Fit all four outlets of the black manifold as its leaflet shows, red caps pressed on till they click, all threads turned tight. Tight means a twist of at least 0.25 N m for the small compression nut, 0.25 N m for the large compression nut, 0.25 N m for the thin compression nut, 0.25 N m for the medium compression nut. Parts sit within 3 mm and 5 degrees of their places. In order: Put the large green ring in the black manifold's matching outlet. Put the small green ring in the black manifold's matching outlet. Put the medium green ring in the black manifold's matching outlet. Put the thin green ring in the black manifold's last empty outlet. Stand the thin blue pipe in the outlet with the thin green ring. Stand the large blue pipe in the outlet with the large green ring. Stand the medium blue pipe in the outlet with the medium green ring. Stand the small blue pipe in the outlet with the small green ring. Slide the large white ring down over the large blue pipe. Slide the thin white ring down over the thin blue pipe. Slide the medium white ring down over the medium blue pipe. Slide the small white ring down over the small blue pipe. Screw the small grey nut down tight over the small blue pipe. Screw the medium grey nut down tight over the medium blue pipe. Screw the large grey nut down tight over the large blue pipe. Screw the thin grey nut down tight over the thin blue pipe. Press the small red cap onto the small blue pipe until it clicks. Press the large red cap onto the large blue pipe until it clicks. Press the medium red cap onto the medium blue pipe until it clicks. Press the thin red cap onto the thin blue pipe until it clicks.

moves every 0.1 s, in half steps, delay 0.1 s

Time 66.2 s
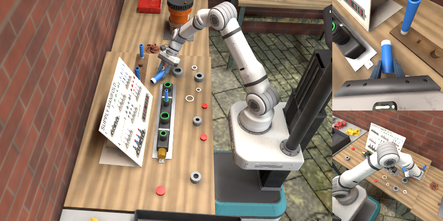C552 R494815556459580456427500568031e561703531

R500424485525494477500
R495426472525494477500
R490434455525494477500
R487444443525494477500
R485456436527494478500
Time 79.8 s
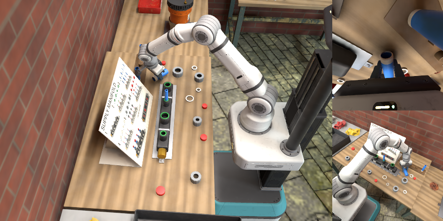C552 R492818555526594523433500574030e541705509

R500506500
hold
R500500500
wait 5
R500500500500500500514
hold
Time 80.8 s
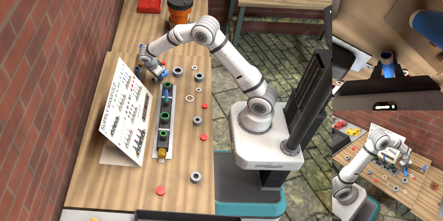C552 R492820555526594523433500574030e541706509

hold
hold
hold
hold
R502496499497500503500
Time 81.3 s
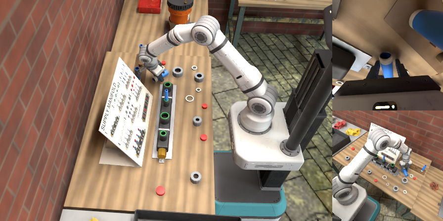C552 R492820555526594523433500574044e541706509

R502492501490500511500
R505490503484500519500
R505490505479500524500
R505492505476500527500
R505492505475500529500
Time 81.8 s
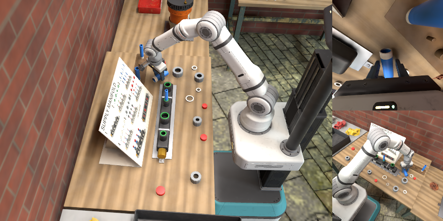C552 R493818555512599511433500574044e546702512

R505494505473500530500
R505498505473500530500
R505500505473500530500
R505498505473500530500
R505500505473500530500
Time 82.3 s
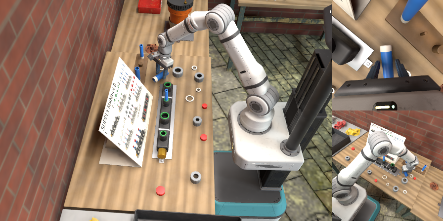C552 R494817556485598486433500574044e555699519

R505502505473500530500
R505504503473500530500
R507506502475500529500
R505508503476500527500
R503508503479500524500
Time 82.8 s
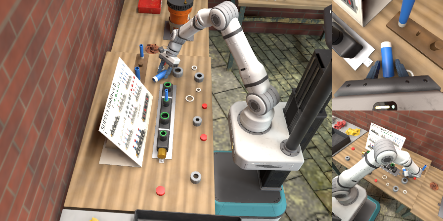C552 R495818558460585464433500574044e561702529

R503506503484500519500
hold
hold
hold
hold
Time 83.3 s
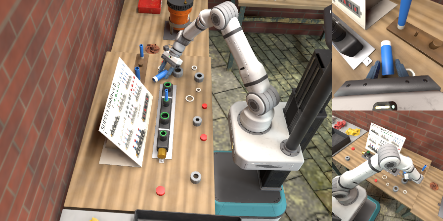C552 R496819558452576457433500574044e562705535

hold
R500500500500500500477
hold
hold
hold
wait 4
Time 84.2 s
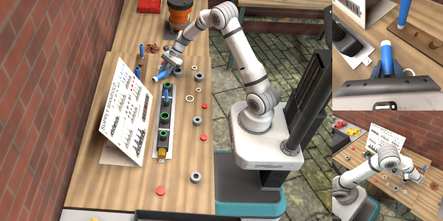C552 R496819558452576457433500574031e562705535

R500488500503500495500
R502470501510498489500
R501448498516494483500
R501434489520492480500
R498430476521492478500
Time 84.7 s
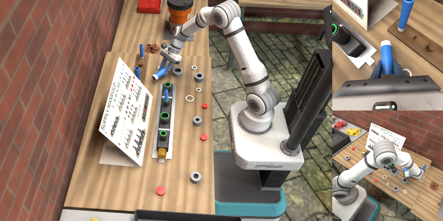C552 R496811558460583462431500572030e563701530

R493434458521494478500
R488444445523492477500
R484454438523492477500
R482462432523492477500
R484464430523492477500
